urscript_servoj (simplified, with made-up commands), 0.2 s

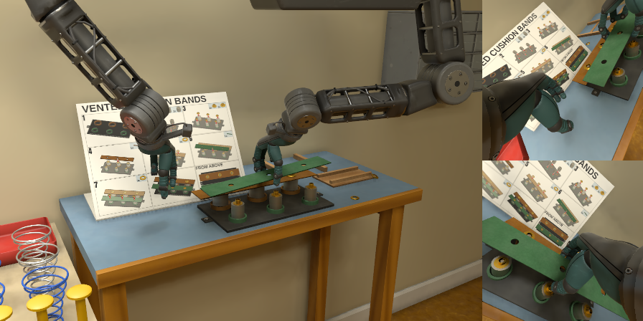R joints -9 17 -81 105 -44 -77 77, 149 64 92, 3 0 -100, 98 18 3, 50, tips 15 12 124, 24 78 125, 6 76 125, -10 40 65. L joints -12 87 -81 125 -64 -42 121, 112 332 110, -1 -1 -100, -94 34 0, 51, tips 15 -14 125, 24 -80 125, 7 -80 125, -10 -40 66. Torso joints 634. Base. Camera -888 511 500, 89 -32 -31, -34 -94 0
right: servoj([-0.1548, 0.3011, -1.4158, 1.8405, -0.7684, -1.3368, 1.3467])
right: rq_move(122)
right: set_thumb([0.015, 0.012, 0.124])
right: set_index([0.024, 0.078, 0.125])
right: set_middle([0.006, 0.076, 0.125])
right: set_ring([-0.010, 0.040, 0.065])
left: servoj([-0.2086, 1.5272, -1.4191, 2.1755, -1.1241, -0.7352, 2.1194])
left: rq_move(119)
left: set_thumb([0.015, -0.014, 0.125])
left: set_index([0.024, -0.080, 0.125])
left: set_middle([0.007, -0.080, 0.125])
left: set_ring([-0.010, -0.040, 0.066])
set_torso([0.634])
set_base([0.000, 0.000, 0.0000])

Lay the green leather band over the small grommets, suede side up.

right: servoj([-0.1582, 0.3074, -1.4164, 1.8421, -0.7669, -1.3276, 1.3553])
right: rq_move(127)
right: set_thumb([0.015, 0.013, 0.124])
right: set_index([0.023, 0.076, 0.125])
right: set_middle([0.006, 0.075, 0.125])
left: rq_move(120)
left: set_thumb([0.015, -0.013, 0.125])
left: set_ring([-0.010, -0.040, 0.065])
set_base([0.000, 0.000, -0.0003])
